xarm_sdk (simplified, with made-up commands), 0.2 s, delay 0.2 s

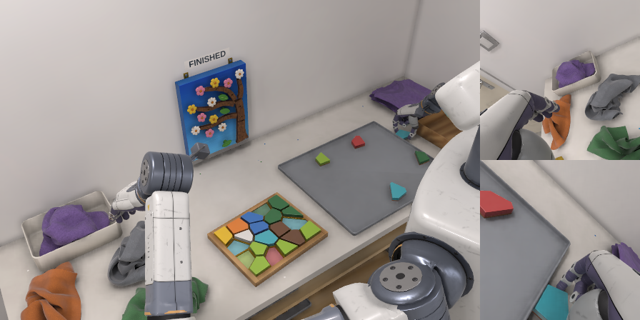R 402 -764 18, 0 0 -100, 97 -23 0, 26, tips 15 17 124, 15 74 126, 6 43 74, -10 40 66, -21 39 59. L 564 284 358, 0 0 -100, -100 0 0, 96, tips 15 12 123, 21 -106 124, 4 -106 125, -12 -107 122, -28 -104 102. Base. Camera 13 650 1028, 49 -59 -63, -79 -61 -5
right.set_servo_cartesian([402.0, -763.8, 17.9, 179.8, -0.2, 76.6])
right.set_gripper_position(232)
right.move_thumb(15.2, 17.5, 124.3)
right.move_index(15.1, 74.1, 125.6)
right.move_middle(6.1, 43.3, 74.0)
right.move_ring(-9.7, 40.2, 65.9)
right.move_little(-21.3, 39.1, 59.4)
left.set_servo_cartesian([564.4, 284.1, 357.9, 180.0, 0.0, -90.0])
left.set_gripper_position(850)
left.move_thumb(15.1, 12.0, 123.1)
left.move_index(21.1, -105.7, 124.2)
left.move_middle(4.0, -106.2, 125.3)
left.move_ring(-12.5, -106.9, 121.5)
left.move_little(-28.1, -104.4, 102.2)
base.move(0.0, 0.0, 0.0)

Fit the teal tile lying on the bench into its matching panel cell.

right.set_servo_cartesian([402.9, -758.8, 38.2, 179.8, -0.2, 76.6])
right.set_gripper_position(91)
right.move_thumb(16.2, 30.0, 122.5)
right.move_index(16.2, 61.5, 123.4)
right.move_middle(6.2, 43.4, 68.5)
right.move_ring(-9.6, 40.2, 60.4)
right.move_little(-20.2, 39.6, 55.6)
base.move(0.0, -0.1, 0.0)
